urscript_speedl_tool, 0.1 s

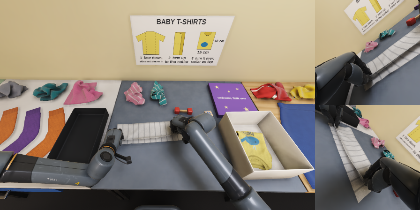R 99 636 370, -1 100 3, -63 -3 78, 0, tips 16 45 121, 24 56 124, 6 57 123, -13 52 121. L -187 635 328, -1 93 36, 6 36 -93, 0, tips 16 -41 123, 24 -49 125, 6 -47 124, -13 -48 121. Base. Head 0 49. Camera 658, 0 75 66, 100 0 0

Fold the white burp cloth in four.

speedl(in_tool([0.000, 0.000, 0.014, 0.00, 0.00, 0.00]), a=5) # right
rq_move(255) # right
set_thumb([0.000, 0.000, 0.000]) # right
set_index([0.000, 0.000, 0.000]) # right
set_middle([0.000, 0.000, 0.000]) # right
set_ring([0.000, 0.000, 0.000]) # right
speedl(in_tool([0.000, 0.000, 0.000, 0.00, 0.00, 0.00]), a=5) # left
rq_move(255) # left
set_thumb([0.000, 0.000, 0.000]) # left
set_index([0.000, 0.000, 0.000]) # left
set_middle([0.000, 0.000, 0.000]) # left
set_ring([0.000, 0.000, 0.000]) # left
set_base([0.000, 0.000, 0.00])
set_head([0.00, 0.00])
